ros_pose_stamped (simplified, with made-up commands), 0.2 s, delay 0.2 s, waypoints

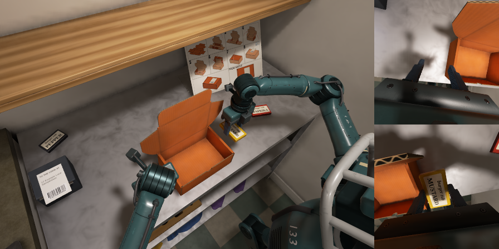R 451 -153 107, -1 -2 -100, -13 -99 2, 55. L 467 202 135, 39 -15 -91, -17 -98 8, 60. Base. Camera 218 325 751, 44 -44 -79, -67 -74 4
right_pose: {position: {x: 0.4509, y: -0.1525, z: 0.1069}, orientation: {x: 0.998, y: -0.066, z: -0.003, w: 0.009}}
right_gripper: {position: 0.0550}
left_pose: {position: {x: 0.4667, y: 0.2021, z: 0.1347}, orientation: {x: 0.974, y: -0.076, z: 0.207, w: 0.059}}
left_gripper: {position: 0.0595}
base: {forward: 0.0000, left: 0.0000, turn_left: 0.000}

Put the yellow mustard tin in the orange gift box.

right_pose: {position: {x: 0.4678, y: -0.0578, z: 0.1118}, orientation: {x: 0.996, y: -0.092, z: -0.002, w: 0.005}}
right_gripper: {position: 0.0443}
left_pose: {position: {x: 0.4676, y: 0.2016, z: 0.1342}, orientation: {x: 0.974, y: -0.074, z: 0.206, w: 0.058}}
base: {forward: 0.0001, left: -0.0001, turn_left: 0.000}
